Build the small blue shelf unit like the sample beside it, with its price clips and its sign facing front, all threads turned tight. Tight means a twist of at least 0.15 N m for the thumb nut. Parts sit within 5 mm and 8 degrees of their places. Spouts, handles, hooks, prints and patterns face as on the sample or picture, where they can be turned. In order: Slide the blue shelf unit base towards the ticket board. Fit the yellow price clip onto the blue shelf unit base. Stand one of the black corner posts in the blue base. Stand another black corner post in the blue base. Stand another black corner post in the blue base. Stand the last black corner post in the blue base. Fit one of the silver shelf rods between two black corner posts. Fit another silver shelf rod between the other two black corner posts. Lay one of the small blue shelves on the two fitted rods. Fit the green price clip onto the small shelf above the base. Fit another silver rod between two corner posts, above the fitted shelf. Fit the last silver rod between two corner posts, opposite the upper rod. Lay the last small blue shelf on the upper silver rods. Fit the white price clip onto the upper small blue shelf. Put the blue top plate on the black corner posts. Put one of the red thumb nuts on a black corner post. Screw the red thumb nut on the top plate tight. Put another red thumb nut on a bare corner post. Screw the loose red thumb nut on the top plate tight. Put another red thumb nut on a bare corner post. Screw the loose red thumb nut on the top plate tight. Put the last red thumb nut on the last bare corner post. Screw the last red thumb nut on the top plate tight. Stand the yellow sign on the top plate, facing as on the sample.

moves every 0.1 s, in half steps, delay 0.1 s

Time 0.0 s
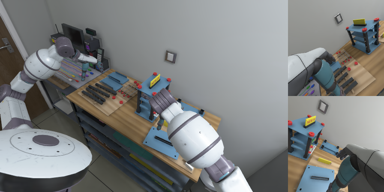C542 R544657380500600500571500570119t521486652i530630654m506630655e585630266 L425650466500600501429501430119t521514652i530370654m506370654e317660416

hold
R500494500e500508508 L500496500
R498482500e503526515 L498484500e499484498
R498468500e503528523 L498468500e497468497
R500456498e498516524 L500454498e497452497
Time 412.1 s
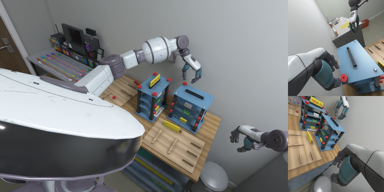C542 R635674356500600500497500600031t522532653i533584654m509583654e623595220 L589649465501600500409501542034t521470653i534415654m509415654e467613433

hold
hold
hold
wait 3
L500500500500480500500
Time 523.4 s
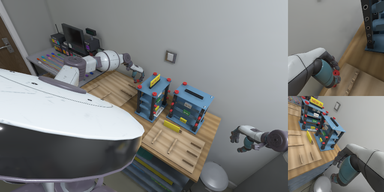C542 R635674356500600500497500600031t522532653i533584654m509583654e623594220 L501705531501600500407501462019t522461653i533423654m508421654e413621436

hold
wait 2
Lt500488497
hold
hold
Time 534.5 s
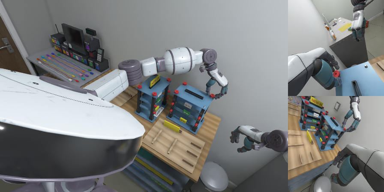C542 R635674356500600500497500600031t522532653i533584654m509583654e623594220 L621654433499600499408500539032t522468653i534417655m508415654e490613423

L499500498500428498500m501500500
L500502498500428498500
L502500499502426499500
L502498499502424500500
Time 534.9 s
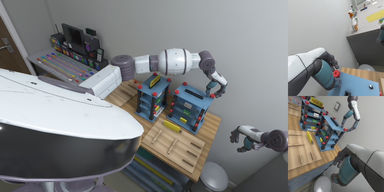C542 R635674356500600500497500600031t522532653i533584654m509583654e623594220 L621654433500600498401500486034t522470653i534415655m509415654e482610427

L500500498502420500500
L500500498502412500500
L502500499502406500500
L502500500502402500500e573482460
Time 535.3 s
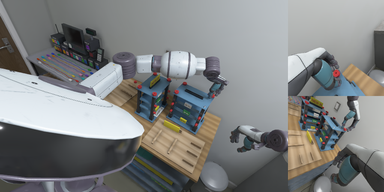C542 R635674356500600500497500600031t522532653i533584654m509583654e623594220 L621654432501600498426499432034t522470653i534415655m509415654e486606426

L502500500503402503500
L502498500503402503500e595488436
L502500499501400502500
L502498499501400504500
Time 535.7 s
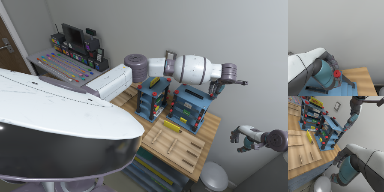C542 R635674356500600500497500600031t522532653i533584654m509583654e623594220 L621654432502600498489499401034t522470653i534415655m509415654e502604416

L500502498501404504500e603502405
L501500496501414504500
L500498498501422504500
L497500497501444502500e569488420
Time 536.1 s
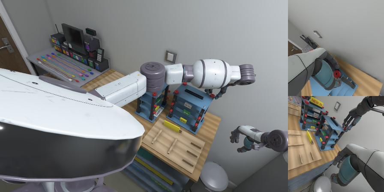C542 R635674356500600500497500600031t522532653i533584654m509583654e623594220 L622654433502600499555498417034t522470653i534415655m509415654e522604398

L497500495501474502500
hold
L498500501
hold
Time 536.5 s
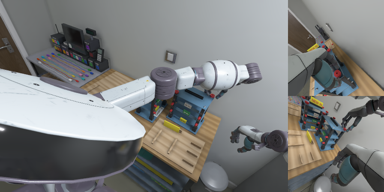C542 R635674356500600500497500600031t522532653i533584654m509583654e623594220 L621654432501600500575499433034t522470653i534415655m509415654e530603387

hold
hold
hold
hold
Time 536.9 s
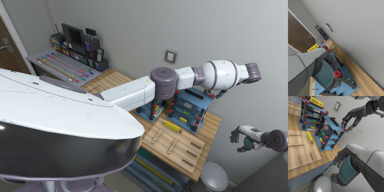C542 R635674356500600500497500600031t522532653i533584654m509583654e623594220 L621654432501600500574499433034t522470653i534415655m509415654e530603387

hold
hold
hold
L502502500
hold
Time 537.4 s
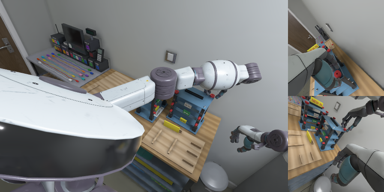C542 R635674356500600500497500600031t522532653i533584654m509583654e623594220 L621654432501600499574499433034t522470653i534415655m509415654e530603387

hold
hold
L501502502t500497500i500502500m500502500
L501506502t500494500i500505500m500505500
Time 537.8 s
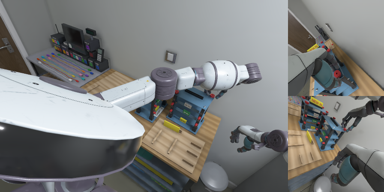C542 R635674356500600500497500600031t522532653i533584654m509583654e623594220 L621654432501600499574499433034t522469653i534415655m509415654e531603387

L502506500
L502504500t499495500i500505500m500505500
L501502502t499496500i500505500m500505500
Lt500501500i500505500m500505500
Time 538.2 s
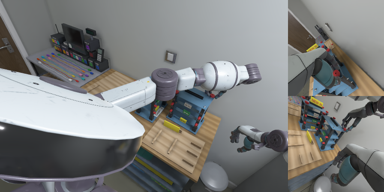C542 R635674356500600500497500600031t522532653i533584654m509583654e623594220 L622655433501600499574499433023t521464653i534421655m509420655e531603386

Lt500501500i500505500m499500500
L500502500500504500500t501494498i500502499m499502499
L502502500500520500500t501487497i499503499m500504498
L502502499500542500500t501485496i499504498m500505498
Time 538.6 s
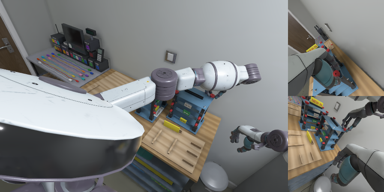C542 R635674356500600500497500600031t522532653i533584654m509583654e623594220 L622655433501600500573499431021t521464653i534423655m509422655e531603386

L498500500500562500500t500490497i499504498
L498500501498574500500t501489497i499505498m500506498e418492592
L498500501498584500500t501488497i499506498
L498500500498594500500t501487497m500507498e403490586
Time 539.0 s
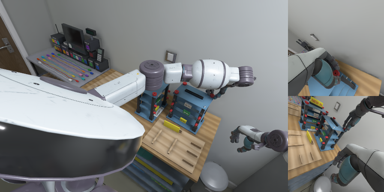C542 R635674356500600500497500600031t522532653i533584654m509583654e623595220 L622655433500600500533500406020t522462653i533423654m509421654e518603402

L498500500498598500500
L498500501497598497500i499506498m499507497e401500571
L498500501497600497500
L500500502496600499500e414512551
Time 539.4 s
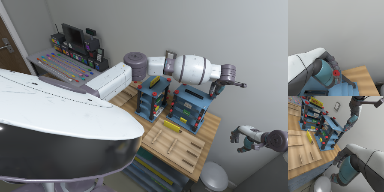C542 R635674356500600500497500600031t522532653i533584654m509583654e623594220 L621655432500600500462500407019t522462653i534423654m509422654e499602418

L500500502496594499500
L499500504497586497500e442506529
L499500504497580497500
L501500504497576497500
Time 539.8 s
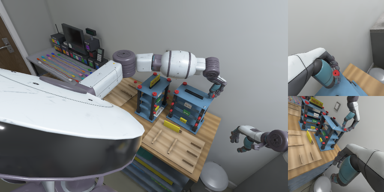C542 R635674356500600500497500600031t522532653i533584654m509583654e623595220 L621655432499600500413500451019t522462653i533423654m508422654e484604427

L501500502497574497500
L501500502496572499500e507524496
L501500502498570500500t500486497m500506498
L503500503498570500500
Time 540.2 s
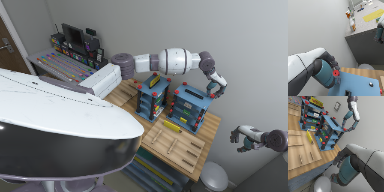C542 R635674356500600500497500600031t522532653i533584654m509583654e623594220 L621655433500600500400500503019t522462653i533423654m508422654e482608427

L501500502498574500500
L501500502498578500500
L504500501498564501500
L504500499498534501500
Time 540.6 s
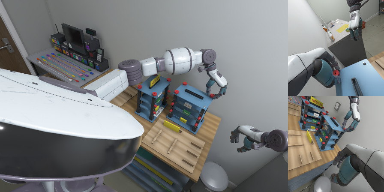C542 R635674356500600500497500600031t522532653i533584654m509583654e623594220 L621655433501600500416501555019t522462653i533423654m509422654e492613422

hold
hold
Lt499487496i499506499
Lt499491497i500504499m500505498
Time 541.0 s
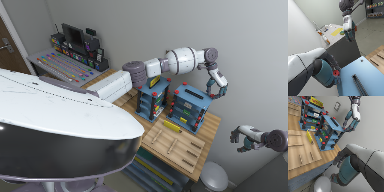C542 R635674356500600500497500600031t522532653i533584654m509583654e623594220 L621655433500600499421501562019t521462653i533423654m509422654e498613418

hold
hold
Li499503499
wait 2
L500498500t500495499i500502500m500503499
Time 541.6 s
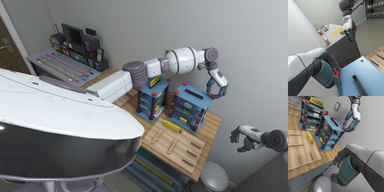C542 R635674356500600500497500600031t522532653i533584654m509583654e623594220 L621655433500600499421501562020t521463653i534423654m509421654e498613418

Lt500499500i501500500m500501500
L500496500t500501500m500499500
L500494500i500499500
Lt500501500m500499500
L500496500500496500500i499498500m500499500
L500500500500480500500t500504500i500495500m500496500
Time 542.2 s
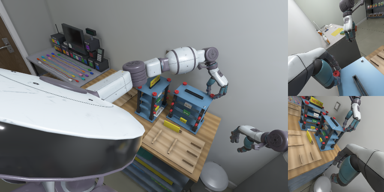C542 R635674356500600500497500600031t522532653i533584654m509583654e623594220 L621654433500600499421501562023t521465653i534422654m509420655e498613418

L500500500500460500500t500506500i500494500m500495500
L498500501500442500500i500495500
L498498500500430500500t501502500i500497500
L499498498500426498500
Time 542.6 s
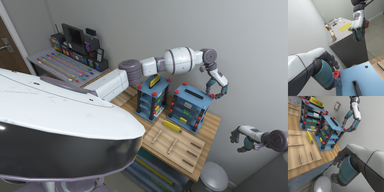C542 R635674356500600500497500600031t522532653i533584654m509583654e623595220 L621654433499600499408500539033t521470653i534417654m509416655e491613423

L500500498500428498500
L500502498500428498500t500499500
L500500498502428500500
L502500499502426500500
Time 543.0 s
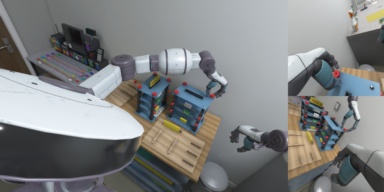C542 R635674356500600500497500600031t522532653i533584654m509583654e623594220 L621654433500600498401500486034t521470653i534415654m509415655e482609427

L502500500502422500500
L502500499502418500500
L502500499502412500500e552478473
L502498499502406500500
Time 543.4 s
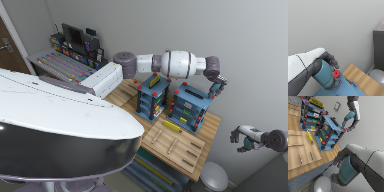C542 R635674356500600500497500600031t522532653i533584654m509583654e623594220 L621654433501600498425499434034t521469653i534415654m509415655e486606426

L502498500503402503500
L502500500503400503500e595490438
L502500499503400503500
L502500499501400502500
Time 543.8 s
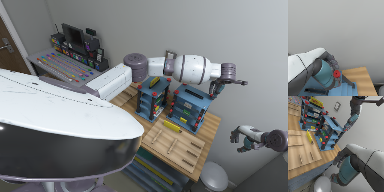C542 R635674356500600500497500600031t522532653i533584654m509583654e623595220 L622654433502600498486498401034t521469653i534415654m509415655e501603417

L500500498501404504500e603502405
L499500498501416504500
L500500498501428504500e581492404
L498504500501438504500
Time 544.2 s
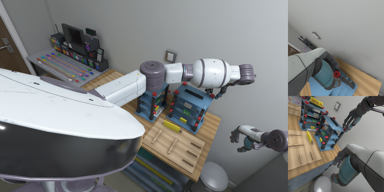C542 R635674356500600500497500600031t522532653i533584654m509583654e623594220 L622654433502600499552498414034t521469653i534415654m509415655e521603399

L499498498501462502500
hold
hold
hold
